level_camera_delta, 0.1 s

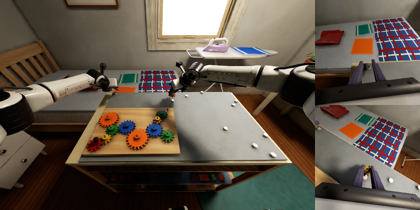R 97 412 564, -25 80 54, 90 0 43, 22. L -310 428 626, -7 72 69, 99 0 10, 33. Base. Camera 487, 0 68 73, 100 0 0

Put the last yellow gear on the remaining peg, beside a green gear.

R488482458499504500478 L500500500 B500500500
